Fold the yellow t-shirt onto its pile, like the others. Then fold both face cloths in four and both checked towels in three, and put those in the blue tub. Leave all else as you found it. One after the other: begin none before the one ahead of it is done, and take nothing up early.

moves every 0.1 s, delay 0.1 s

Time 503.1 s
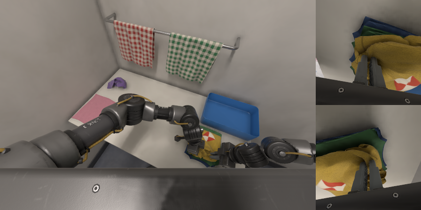C556 R576672281466593515460500408005e656576260 L559673288534593484541501591006e476595309 E500556

hold
hold
R500500499
hold
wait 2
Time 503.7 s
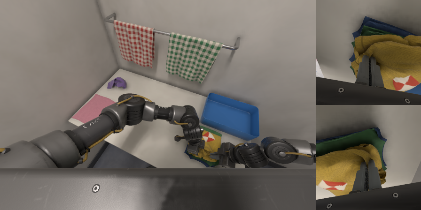C556 R576672281466593515460500408003e656576259 L559673288534593484541501591002e476595309 E500556

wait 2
R501498499 L498497500
R503495497 L496495500
R504493494 L494493499
R504492492 L492492499e493495507
R504494491 L491493497e492496506
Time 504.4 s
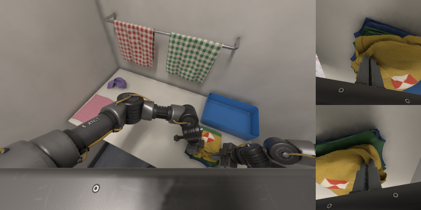C556 R577670279466593515460500408003e657574257 L557671288534593484541500591002e474594311 E500556

R503496489 L491496495e491500504
R501498487 L491498493e492502502
R501500487 L490500492500500500500e491503502
R500501487500500499500 L491501491
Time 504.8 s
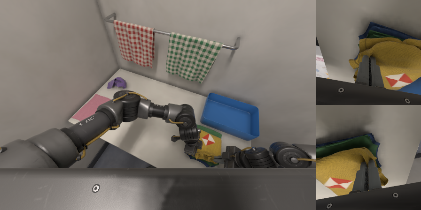C556 R578668275466593515460500408003e658572253 L553669286534593485541500591002e471595312 E500556

R499501487 L492501490
R498501489500500500500 L493501492
R498501492 L495501494
hold
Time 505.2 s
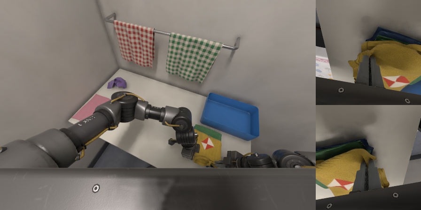C556 R578669270466593515460501408003e659572251 L550669282534593484541500591002e469596312 E500556

L499500499
R500501500
hold
hold
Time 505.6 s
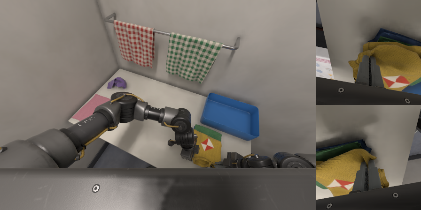C556 R578669269466593516460501408003e658573251 L549669282534593484541500591002e468596312 E500556

hold
R498502496 L499502498
R497504493 L498504495500499500500
R496506492 L497505493
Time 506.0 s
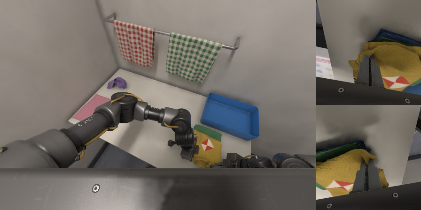C556 R577670268466593515460501408003e658574251 L549670281534593485540500592002e468597312 E500556

R497506493 L496504494
R498503496 L497502496
hold
hold
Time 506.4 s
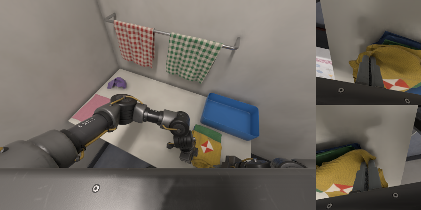C556 R576672266466593516460501408003e658576251 L548671279534593485540500592002e468598311 E500556

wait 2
R500500499500500500523 L500500500500500500525
R499500498 L499500499
L499500498
R499500499 L499500498
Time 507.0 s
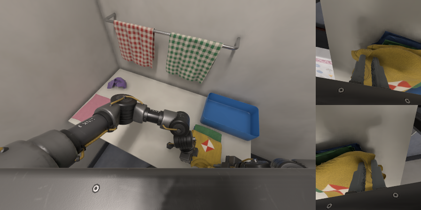C556 R576672266466593516460501408026e658576250 L548671279534593485540501592027e467599311 E500556

R499500499
R499500498 L499500499
L499500499
R499500499 L499500499
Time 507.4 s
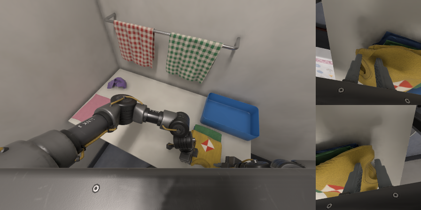C556 R576672265466593515460501408026e658576250 L548672278534593485540501592027e467599311 E500556

hold
hold
hold
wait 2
R501493499 L499494499
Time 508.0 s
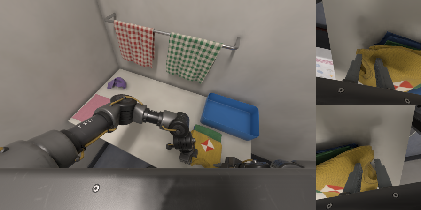C556 R576672265466593516460501408026e658576250 L548672278534593485540501592027e467599311 E500556

R502487498 L498488499
R503482498 L497482500
R503480499500500501495 L497480501500500500494
R504482503500500500500 L500482504500500501500
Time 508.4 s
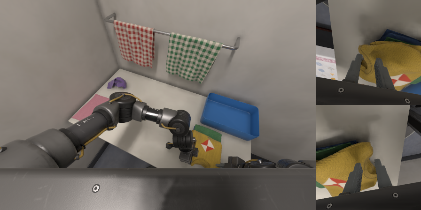C556 R577665264466593516460500408026e660570248 L547665278534593485540500592027e467595313 E500556

R505486509500500499488 L503486509500501502487
R508490518499500499500 L508490519
R512493526499500498495 L512493526500500501495
R514495530499500498500 L514495529501500502500
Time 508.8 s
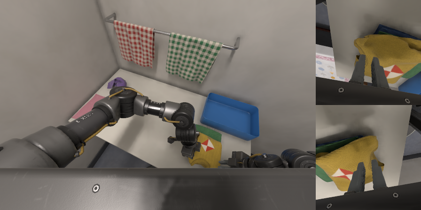C556 R581660271467593515460501408009e660566249 L550660285532593485540501592007e470590315 E500556

R514497530499500498500 L514497529501500502500
R512500528499500498500 L514499527501500501500
R510502526499500498500e497500516 L513501525501500501500
R508503524 L512503522501500501500
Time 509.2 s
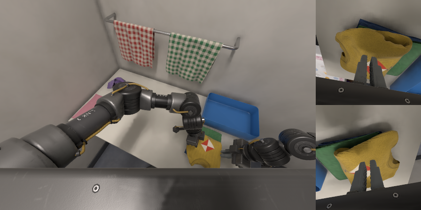C556 R586659284470594514460500408009e660565255 L556659297530594485541501591007e476585315 E500556

R507504523499500499503 L511504520501499501503
R505505517499500498503 L509504515501499501503
R503504512500500499503 L506503510501500501503
R501502506500500499494 L503502505501500500497
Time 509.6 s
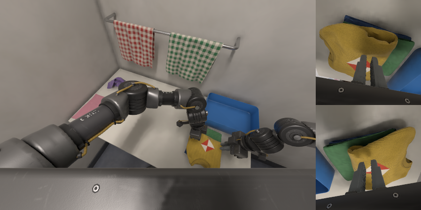C556 R588661291471595513460500408012e658566259 L560661304528595486540501592010e481583313 E500556

hold
L499500499500500500500
hold
L500500500
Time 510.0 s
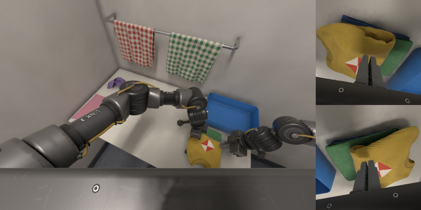C556 R588661292472595513460500408002e658566260 L560661305528595487540501592003e481583313 E500556

hold
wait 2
R499502501502501500500 L500502501501499498500
R499505502504501500500 L502505502502499496500
R498509503506502499500 L503509503503498494500
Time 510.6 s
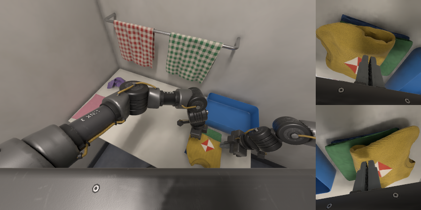C556 R588662292472595515459502409002e658567259 L560662305530595488539499592003e479584313 E500556

R497511505508503499500 L504510504504497492500
R497513505509503499500 L505513505505496490500e480515502
R497514505509503499500 L505514506505496489500
R497513505509503499500 L504513506505496489500
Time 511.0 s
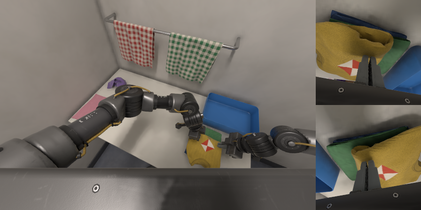C556 R587667294474593526456513411002e658571257 L562667307542591496534489593003e472591314 E500556

R498512505509503498500 L504512505504496490500
R499509504507503498500 L503509503503497493500
R499506502505502499500 L502506503502498495500
R500503501 L501504501
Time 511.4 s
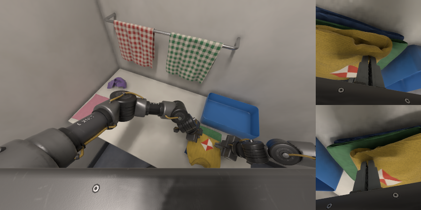C556 R586672296478590537453523415002e657575256 L564672309553585503528480594003e467597313 E500556

L500502501501500499500
hold
hold
hold
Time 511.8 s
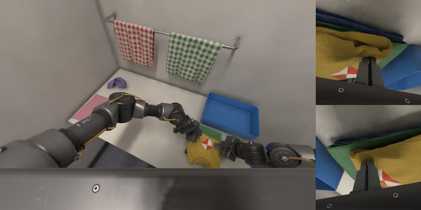C556 R586673296478589539452525416002e657576256 L564672309554584504527478594003e466597312 E500556

hold
R500501500
L500501500
R499501500
R499501500 L500501499
R500502501 L500501500
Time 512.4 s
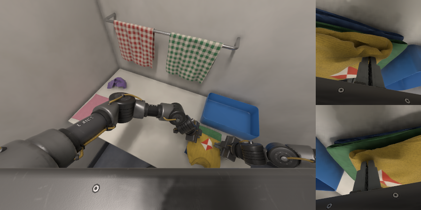C556 R586673296478589539452525416002e657576256 L564673309554584504527478594003e466598312 E500556

R502502504 L501501503
R503501507 L502501506
R504501509 L503501508
R504501509 L504502508
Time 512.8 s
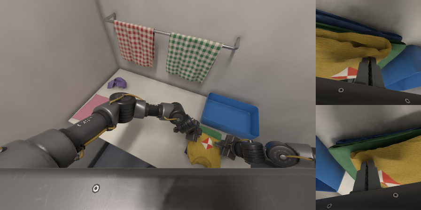C556 R587674299478589539452525416002e657576256 L565673311554584504527478594003e467597312 E500556

R504501509 L504502508
R504501509 L503501507
R503501509 L503500507
R503501509 L503501508
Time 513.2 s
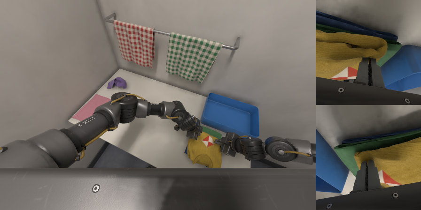C556 R589674303478589539453525416002e656576258 L567674314554584503527478594003e469597312 E500556

R504501509 L503501509
R504501509 L504501508
R504501509 L504501507
R504501509 L503501507
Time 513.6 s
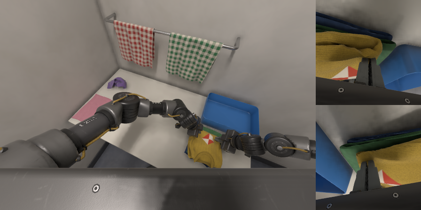C556 R591675307478589539452525416002e656575259 L568674318554584504527478594003e471596311 E500556

R504501509 L503500508
R504501509 L503501508
L502501505
hold
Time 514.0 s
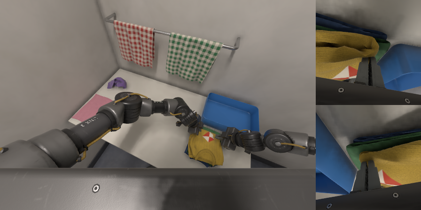C556 R592675310478589539452525416002e656575260 L569674320554584503527478594003e473595311 E500556

hold
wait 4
R500501501
L500501500
R500502500 L500502500
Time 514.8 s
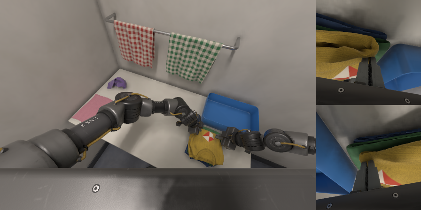C556 R592675310478589539452525416002e656575260 L569674321554584504527478594003e473595311 E500556

hold
hold
L500502500
R500502501
hold
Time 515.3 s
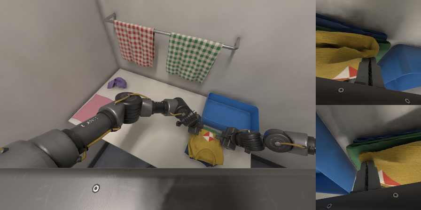C556 R592675310478589539452525416002e656575260 L569675320554584504527478594003e473595311 E500556

hold
L500502501
R501502502 L501502502
R502502504 L502502503
R502502505 L503502505500500500500
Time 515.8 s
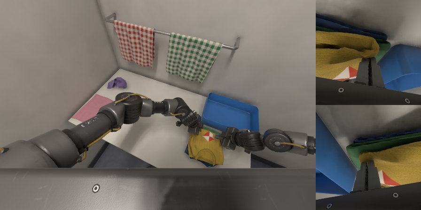C556 R593675310478589539453525416002e656575261 L570675321554584504527478594003e474595311 E500556

R503502506 L504502505
R503502506 L503502505
R503502506 L503502505
R503502505 L503501505
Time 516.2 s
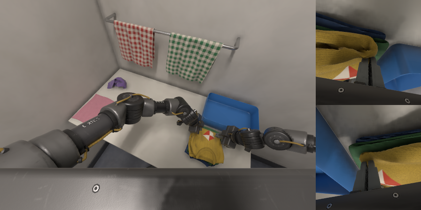C556 R593675312477589539452525416002e656575261 L571675323555584503527478594003e476595310 E500556

R503502505 L503502505
R502502504 L502502504
hold
hold
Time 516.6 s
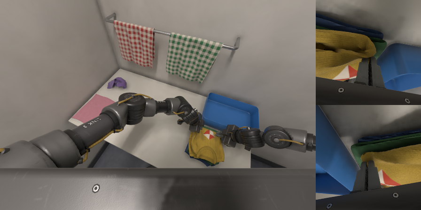C556 R594675313478589539452525416002e656575261 L572675324555584503527478594003e477594310 E500556

hold
R501501502500500500505 L500500501
R501496501 L499495501
R502490501500500500506 L498489502500500501505
R503482499 L496481502
R503477498499500500503 L493476502500501501503
